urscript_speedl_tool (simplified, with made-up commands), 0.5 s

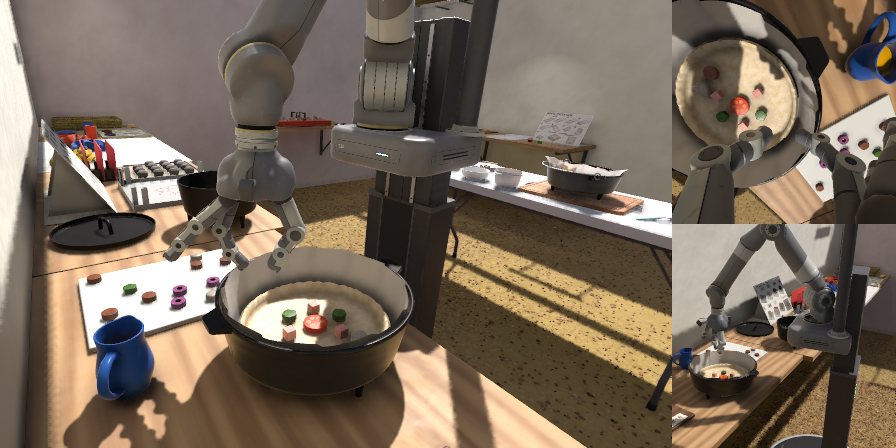R -113 270 548, -2 100 0, -100 -2 0, 30, tips 0 -28 176, 30 124 157, 0 25 178, -30 125 157. Base. Camera 439, 2 35 94, 100 -5 0

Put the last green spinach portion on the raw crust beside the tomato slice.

speedl(in_tool([-0.092, 0.211, 0.024, 0.00, -0.01, 0.19]), a=5)
rq_move(205)
set_thumb([0.000, 0.000, 0.000])
set_index([0.000, 0.000, 0.000])
set_middle([0.000, 0.000, 0.000])
set_ring([0.000, 0.000, 0.000])
set_base([0.000, 0.000, 0.000])
